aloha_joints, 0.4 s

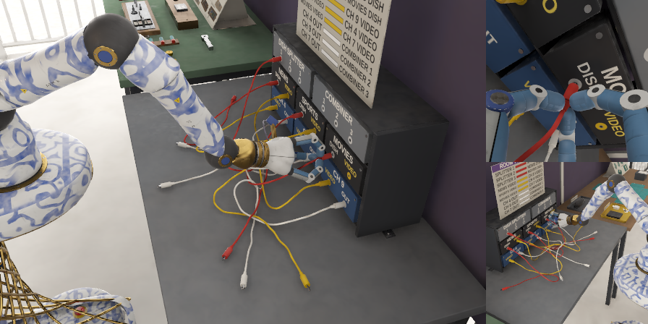R joints 28 56 12 97 -24 -45 61, 755 -157 950, 96 -1 -28, 13 -87 48, 7, tips 0 -11 133, 10 6 133, -10 6 133. Torso joints 570. Base. Camera 315 -970 1628, 23 76 -60, 96 -30 -1
[0.487, 0.985, 0.209, 1.694, -0.417, -0.787, 1.069, 0.05, 0.000, -0.011, 0.133, 0.010, 0.006, 0.133, -0.010, 0.006, 0.133, 0.570, 0.000, 0.000, 0.000]

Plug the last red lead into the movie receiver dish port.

[0.486, 0.986, 0.209, 1.691, -0.417, -0.785, 1.069, 0.00, 0.000, -0.004, 0.127, -0.001, 0.000, 0.125, 0.000, 0.000, 0.125, 0.570, 0.000, 0.000, 0.000]
